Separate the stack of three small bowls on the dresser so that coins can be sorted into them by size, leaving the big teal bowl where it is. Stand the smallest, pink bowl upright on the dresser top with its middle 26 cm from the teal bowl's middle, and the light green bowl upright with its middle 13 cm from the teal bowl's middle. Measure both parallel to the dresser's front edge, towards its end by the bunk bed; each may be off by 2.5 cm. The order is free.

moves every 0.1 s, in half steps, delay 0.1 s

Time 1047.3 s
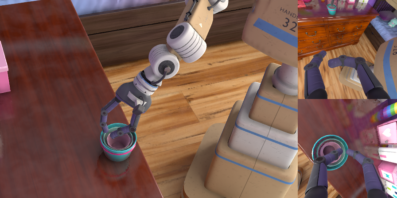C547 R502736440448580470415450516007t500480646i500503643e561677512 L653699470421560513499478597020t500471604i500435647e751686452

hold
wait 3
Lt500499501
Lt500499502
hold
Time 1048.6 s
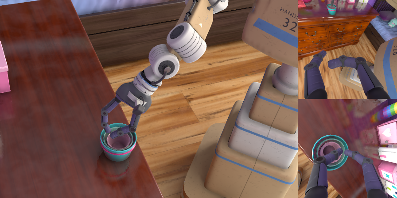C547 R502736440448580470415450516003t500480646i500500640e560676513 L653699469421560513499478597021t500472603i500435647e751686452

R503518510 Lt500499501
R501514506
R503510505 Lt500499502
R503508505
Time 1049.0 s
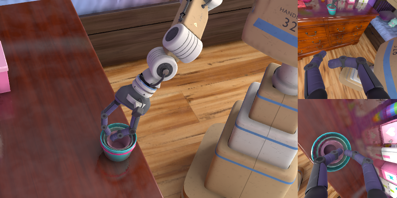C547 R502740441449580469414451515003t500480646i500500640e558677514 L653699470421560513499478597020t500471604i500435647e751686452

R501506506 Lt500500501
R501502506 Lt500501498
R501500506
R503500505
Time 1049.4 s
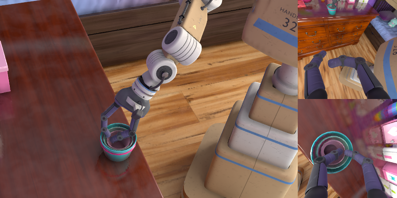C547 R502741441449580469414451515003t500480646i500500640e557677514 L653699470421560513499478597020t500471604i500435647e751686452

R503502505
hold
Lt500500501
R501500506t500500499
Lt500499502
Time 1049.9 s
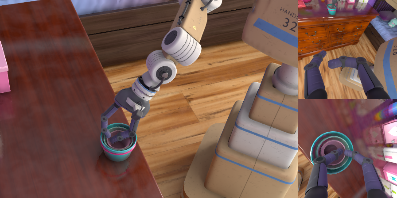C547 R502742441449580469414452515002t500481646i500499640e557678514 L653699470421560513499478597020t500472604i500435647e751686452

Rt500499499
hold
R503500505499500498500t500498501i500500501 Lt500500498
R503500505497500495500t500497501i500501501
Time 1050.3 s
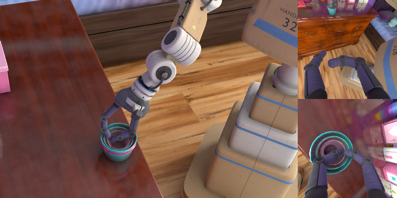C547 R502742441450581469413452516002t500481645i500499640e557678514 L653699470421560513499478597020t500471605i500435647e751686452

R501500506494498494500t500497502i500501502 Lt500501498
R501500506495498496500i500502501
R501500506498500497500t500500501
Rt500502500 Lt500500501
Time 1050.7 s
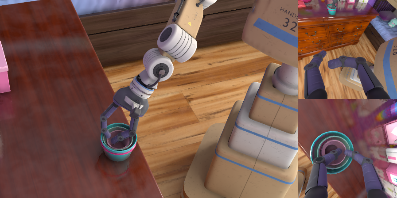C547 R502742441453582466412456516006t500478647i500500641e555677516 L653699470421560513499478597020t500472603i500435647e751686452

Rt500502499i500500499 Lt500500502
Ri500499499
Ri500498498
Ri500497499
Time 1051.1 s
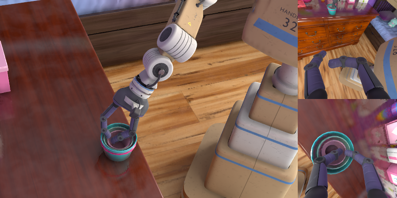C547 R502742441453582466412456516003t500480646i500500640e555677516 L653699469421560513499478597020t500472605i500435647e751686452

Lt500499501
Rt500503501i500498500 Lt500500498
Ri500493495
Rt500503501i500492494
Rt500504500i500490493
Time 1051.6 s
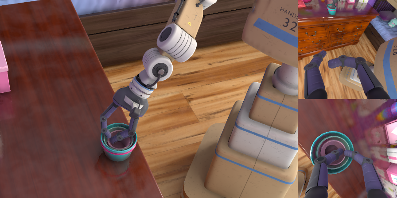C547 R502742441453582466412456516000t500482647i500498639e555677516 L653699470421560513499478597020t500472603i500435647e751686452

Rt500504500i500490493
Rt500504500 Lt500500501
Rt500504500i500492494
Rt500505499 Lt500500502
Rt500507499i500491494
Rt500508498
hold
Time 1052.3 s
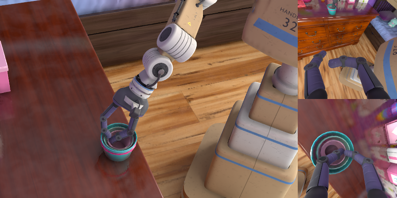C547 R502742441454582466411456516000t500484648i500499640e555677516 L653699470421560513499478597020t500472605i500435647e751686452

Lt500500498
hold
Lt500500498
hold
Lt500500501
hold
Lt500500502
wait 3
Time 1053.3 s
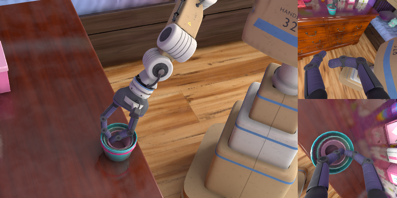C547 R502742441453582466411456516000t500484648i500499640e555677516 L653699470421560513499478597020t500472605i500435647e751686452

Lt500500498
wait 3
R501496506
Lt500500501
R500496504499502498500 Lt500500502
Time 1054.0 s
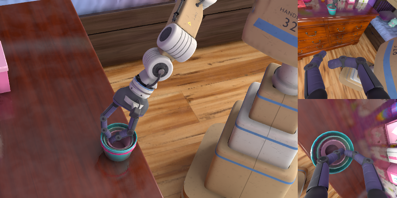C547 R502742441454582466411456516000t500484648i500499640e554677516 L653699469421560513499478597020t500472603i500435647e751686452

hold
R503496505
hold
R501496506497502499500
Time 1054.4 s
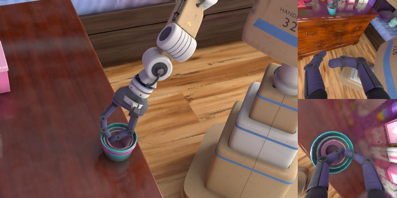C547 R502742441454582466411457517000t500484648i500499640e555677516 L653699470421560513499478597020t500472605i500435647e751686452

Lt500500498
R501496506500500500500
Lt500500498
R503498505
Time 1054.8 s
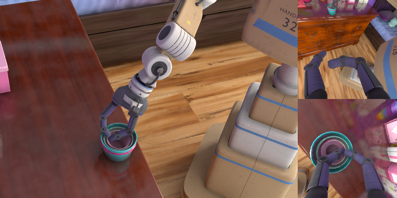C547 R502742441454582466411458518000t500484648i500499640e555677516 L653699470421560513499478597020t500472602i500435647e751686452

hold
Lt500500501
Lt500500502
R505500504 Lt500500502
Lt500500502
hold
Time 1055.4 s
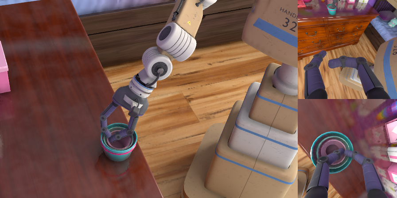C547 R502742441454582466411458518000t500484648i500499640e555677516 L653699470421560513499478597020t500472605i500435647e751686452

hold
Lt500500498
hold
R501496506499500498500
hold
R501496506499502498500 Lt500500501
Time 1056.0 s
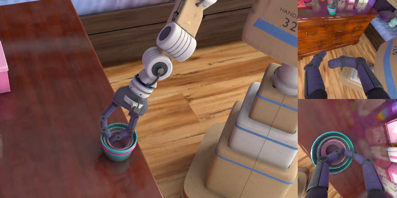C547 R502742441455582466411459518000t500484648i500499640e554677516 L653699470421560513499478597020t500472603i500435647e751686452

R501494506499502498500
R501494506499502498500 Lt500500502
R501494506497502499500
R503496505497502499500
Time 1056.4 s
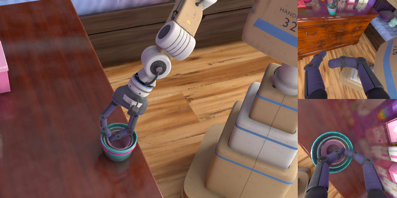C547 R502741441455583466411460520000t500484648i500499639e554676516 L653699470421560513499478597020t500472605i500435647e751686452

R501496506499502498500 Lt500500498
hold
R503498505
hold
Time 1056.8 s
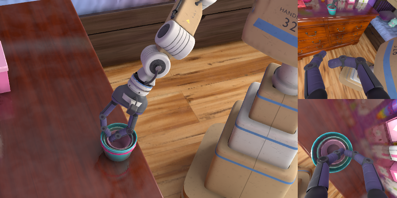C547 R502741441456583466410461521000t500484648i500499639e555677516 L653699469421560513499478597020t500472603i500435647e751686452

Lt500500501
R503498505499500498500
R501496506498500497500 Lt500500502
R501496506498502497500
R501494506498502497500
